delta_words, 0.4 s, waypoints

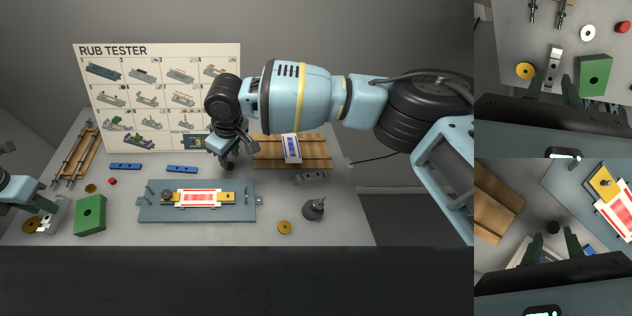R -21 461 312, 1 100 0, -59 0 -81, 39. L -458 454 164, -1 100 0, 100 1 -1, 33. Base. Head 0 56. Camera 515, 0 83 56, 100 0 0

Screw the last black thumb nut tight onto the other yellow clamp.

R down 38 ccw 1 L right 0 tipaway 0 B500500500 E500500
